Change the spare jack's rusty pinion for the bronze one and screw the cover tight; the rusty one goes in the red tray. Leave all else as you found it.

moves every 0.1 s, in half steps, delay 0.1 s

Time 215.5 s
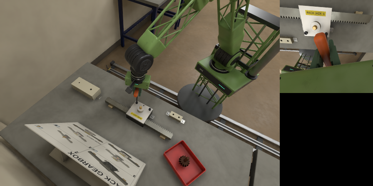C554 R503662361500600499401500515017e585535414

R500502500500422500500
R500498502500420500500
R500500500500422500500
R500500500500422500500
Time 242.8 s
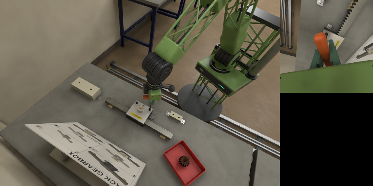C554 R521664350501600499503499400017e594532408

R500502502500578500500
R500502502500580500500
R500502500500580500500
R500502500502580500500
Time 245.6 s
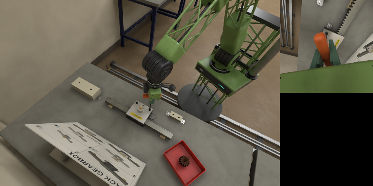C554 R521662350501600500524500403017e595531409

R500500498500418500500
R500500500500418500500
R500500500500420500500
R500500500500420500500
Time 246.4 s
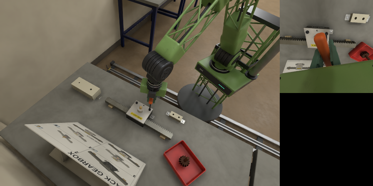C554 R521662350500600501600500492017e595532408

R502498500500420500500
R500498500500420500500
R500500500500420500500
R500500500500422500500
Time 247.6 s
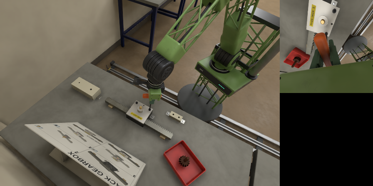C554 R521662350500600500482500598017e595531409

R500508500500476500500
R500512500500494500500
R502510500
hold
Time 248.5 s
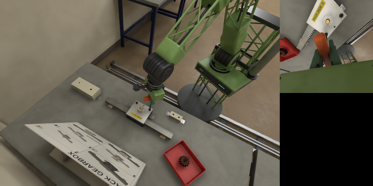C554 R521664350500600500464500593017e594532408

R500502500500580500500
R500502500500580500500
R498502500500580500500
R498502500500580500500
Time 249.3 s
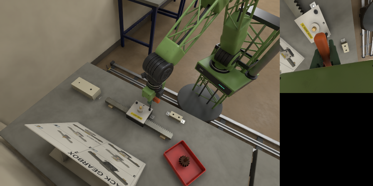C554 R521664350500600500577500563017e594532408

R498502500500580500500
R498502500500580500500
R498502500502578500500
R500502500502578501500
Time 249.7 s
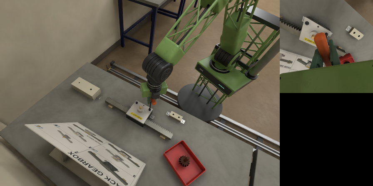C554 R521664350501600500600499507017e594532408

R500502500500580502500
R498502500500580500500
R498502500500580500500
R500502500500580500500
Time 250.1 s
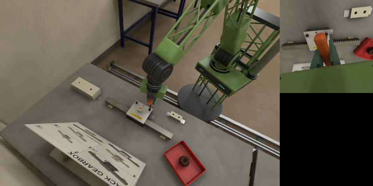C554 R521664350501600500586499449017e594532408

R500502500500580500500
R498502500500580500500
R500502502500580500500
R500502500500580500500
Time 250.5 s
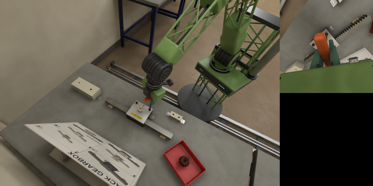C554 R521664350501600500540499409017e594532408

R500502500500580500500
R500502500502578500500
R500502500500578500500
R500502500500580500500
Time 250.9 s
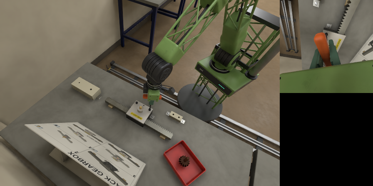C554 R521664350501600500481500402017e594532408

R500502500500580500500
R500502500500580500500
R500502500500580500500
R500502500500580500500
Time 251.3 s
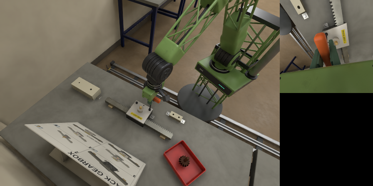C554 R521664350500600499433500426017e594532408

R500502500500580500500
R500502500500580500500
R500502500500580500500
R500502500500574500500
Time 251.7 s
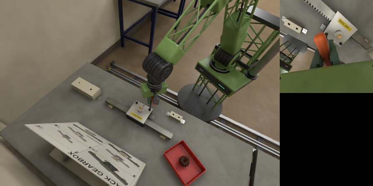C554 R521664350500600499401500485017e594532408

R500502500500562500500
R500500500500544500500
R500490500500516500500
R500484500500486500500
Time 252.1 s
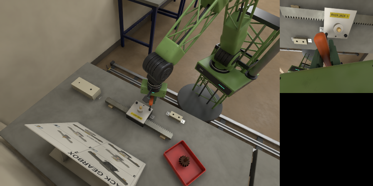C554 R521664350500600499403500524017e594532408

R500486500500454500500
R500496500500430500500
R500500500500422500500
R500500500500422500500
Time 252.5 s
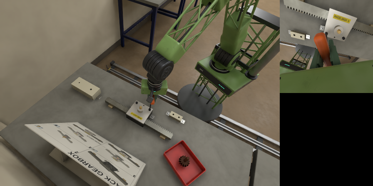C554 R521662350500600499401500487017e595531409

R498500500500422500500
R498500500500422500500
R500498500500422500500
R500500500500420500500
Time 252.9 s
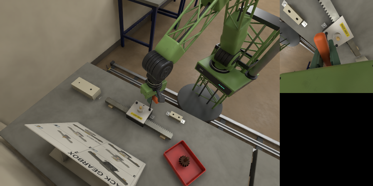C554 R521662350501600499421500439017e595531409

R500500500500420500500
R500500500500422500500
R500500498500422500500
R500500498500420500500
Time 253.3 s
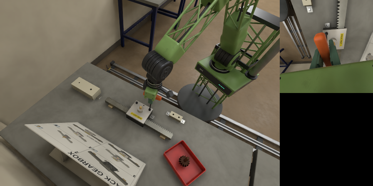C554 R521662350501600500477500403017e594532409

R500500500500418500500
R500500500498418500500
R500500500500418500500
R500500500500418500500
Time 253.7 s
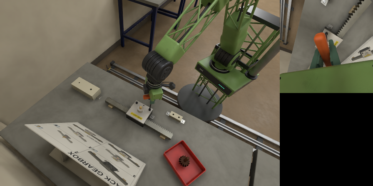C554 R521662350501600500531500405017e594532409

R500500500500418500500
R500500500500420500500
R500500498500420500500
R500498500500418500500
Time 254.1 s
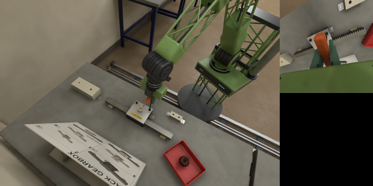C554 R521662350501600500585500448017e594532408

R500498500500418500500
R502500500500418500500
R500500500500418500500
R500500500500420500500
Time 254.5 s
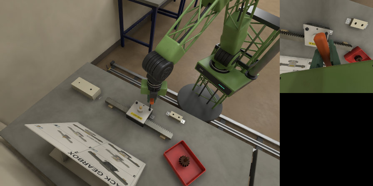C554 R521662350500600501600500508017e595532408

R500500500500420500500
R500500500500420500500
R500498500500422500500
R500500500500422500500
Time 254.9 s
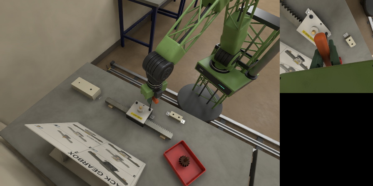C554 R521662350500600501577499564017e595532408

R500500500498422500500
R500500502498422500500
R500498502500422500500
R500500500500420500500
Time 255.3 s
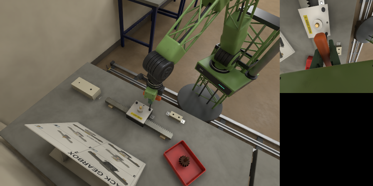C554 R521662350500600500534500594017e595531409

R502500500500420500500
R502500500500422500500
R500504500500444500500
R498510500500476500500
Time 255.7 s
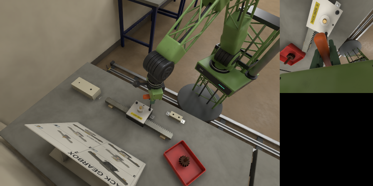C554 R521662350500600500470500595017e595531409

R500510500500494500500
R500508500
R500506500
hold
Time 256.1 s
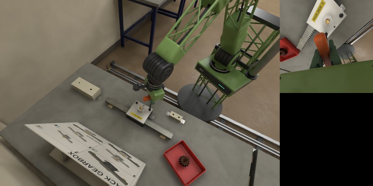C554 R521664350500600500464500593017e594532408

hold
R500502500500534500500
R500502500500568500500
R500502500500580500500
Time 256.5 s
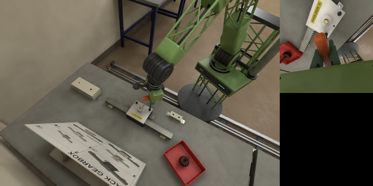C554 R521664350500600500489500599017e594532408

R500502500500580500500
R500502500500580500500
R500502500500580500500
R498502500502580500500
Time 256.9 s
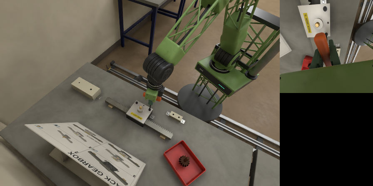C554 R521664350500600500548500588017e594532408

R498502500502580500500
R500502500500578500500
R500502500500578502500
R498502500500580500500
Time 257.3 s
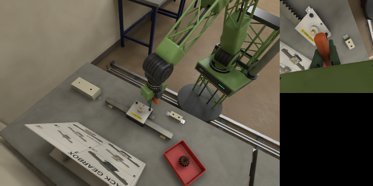C554 R521664350500600500590500545017e594532408

R498502500500580500500
R498502500500580500500
R498502500502580500500
R498502500500580500500
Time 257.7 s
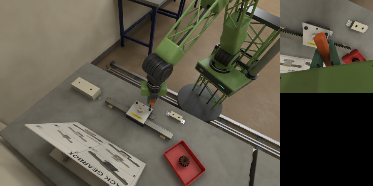C554 R521664350501600500599499485017e594532408

R500502500500580500500
R500502500500580500500
R498502500502580500500
R498502500500580500500
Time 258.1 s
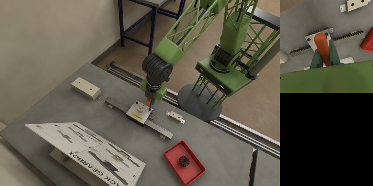C554 R521664350501600500572499430017e593533408

R500502500500580500500
R500502502500580502500
R500502500502580500500
R500502500500580500500
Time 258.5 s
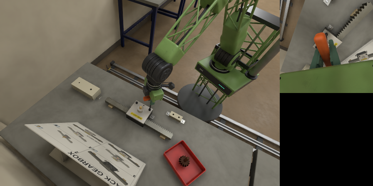C554 R521664350501600500518500402017e594532408

R500502500500578500500
R500502502500578500500
R500502500500580500500
R500502500500580500500
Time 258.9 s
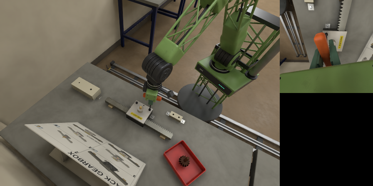C554 R521664350500600499459499409017e594532408

R500502500500580500500
R500502500500580500500
R500502500500580500500
R500502500500580500500
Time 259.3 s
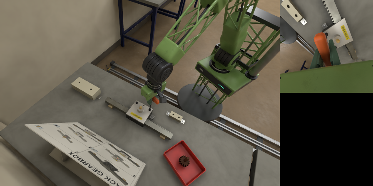C554 R521664350500600499414500449017e594532408

R500502500500580500500
R500502500500580500500
R500502500500576500500
R500502500500562500500
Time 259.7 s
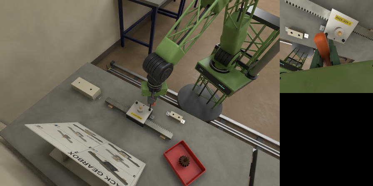C554 R521664350500600499400500507017e594532408

R500498500500542500500
R500490500500516500500
R500484500500486500500
R500488500500454500500
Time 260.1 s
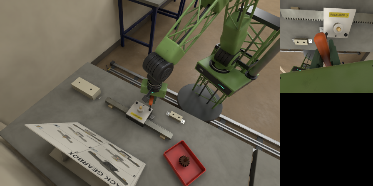C554 R521663350500600499402500520017e595531409

R500496500500430500500
R498500500500422500500
R500498500500422500500
R500500500500422500500
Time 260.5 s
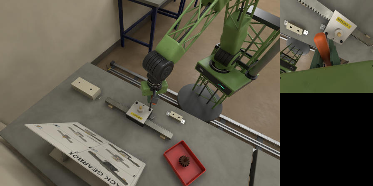C554 R521662350500600499404500472017e595531409

R500500500500422500500
R498500500500422500500
R500500500500422500500
R500500500500422500500
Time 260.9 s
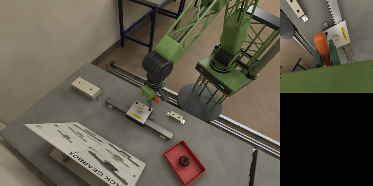C554 R521662350501600499443500418017e595532409

R500498500500420500500
R500500500500420500500
R500500500500420500500
R500500498500420500500
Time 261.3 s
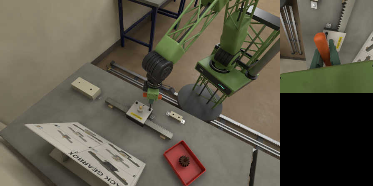C554 R521662350501600500500500400017e594532409

R500500498500418500500
R500500500500418500500
R500500500500418500500
R500498500500418500500
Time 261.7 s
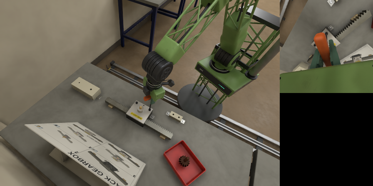C554 R521662350501600500559500419017e594532408

R500500500500418500500
R500500500500418500500
R500500500500420500500
R500500500500420500500
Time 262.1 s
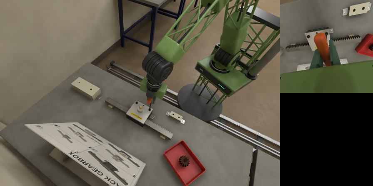C554 R521662350501600501595500469017e594532408

R500500500500418500500
R500500500500418500500
R500500500500418500500
R500498500500420500500
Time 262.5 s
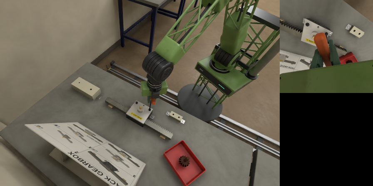C554 R521662350500600501595500531017e595532408

R500498500500422500500
R500500500500422500500
R500500500500422500500
R502500500498422500500
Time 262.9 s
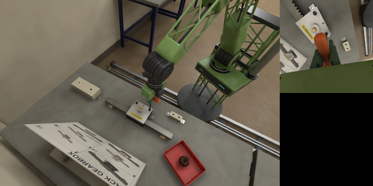C554 R521662350500600501561499579017e595532408

R502500500498420500500
R500500500500420500500
R500500500500422500500
R500498500500422500500
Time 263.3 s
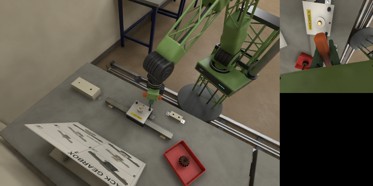C554 R521662350500600500505500600017e595531409

R500498502500422500500
R500504500500442500500
R500510500500474500500
R500512500
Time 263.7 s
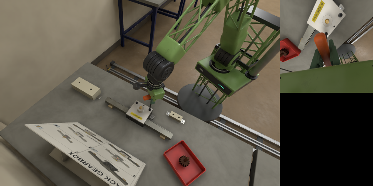C554 R521663350500600500464500593017e595532408

R500508500
R500506500
hold
hold
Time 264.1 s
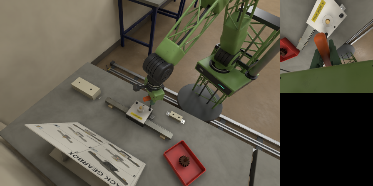C554 R521664350500600500464500593017e594532408

R500502500500534500500
R500502500500568500500
R500502500500580500500
R500502500500580500500
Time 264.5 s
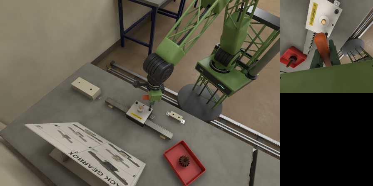C554 R521664350500600500496500600017e594532408

R500502500500580500500
R500502500500580500500
R498502500500580500500
R498502500502580500500
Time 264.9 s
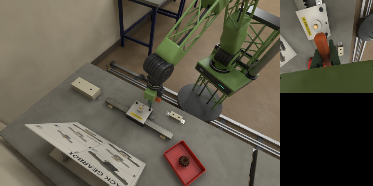C554 R521664350500600500561500579017e594532408

R498502500502580500500
R500502500500580500500
R500502500500580500500
R498502500500580500500
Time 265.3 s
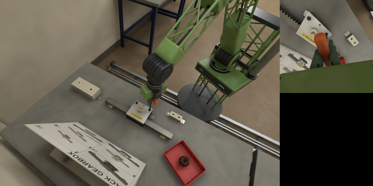C554 R521664350500600500593500537017e594532408

R498502500502578500500
R498502500500578500500
R500502500500580502500
R500502500500580502500
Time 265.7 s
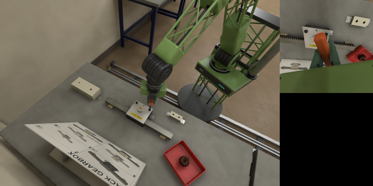C554 R521664350501600500597499477017e593533408

R498502500502580500500
R498502500500580500500
R500502500500580500500
R500502500500580500500
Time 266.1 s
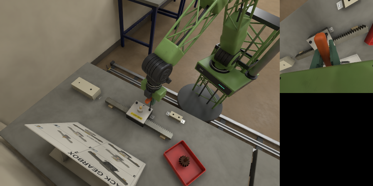C554 R521664350501600500560499420017e594532408

R498502500500580500500
R500502502500580500500
R500502500500580500500
R500502500500580500500
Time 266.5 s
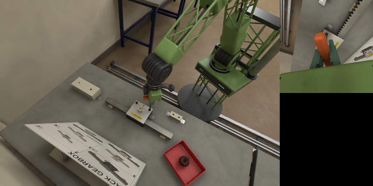C554 R521664350501600499511499401017e593532408

R500502500500578500500
R500502500500578500500
R500502500500580500500
R500502500500580500500
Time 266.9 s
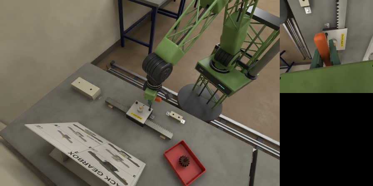C554 R521664350501600499445500416017e594532408

R500502500500580500500
R500502500500580500500
R500502500500580500500
R500502500500580500500
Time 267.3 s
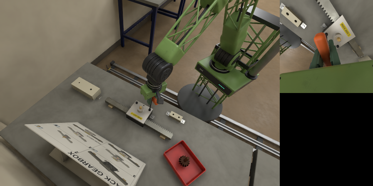C554 R521664350500600499410500456017e594532408

R500502500500580500500
R500502500500576500500
R500502500500562500500
R500498500500542500500
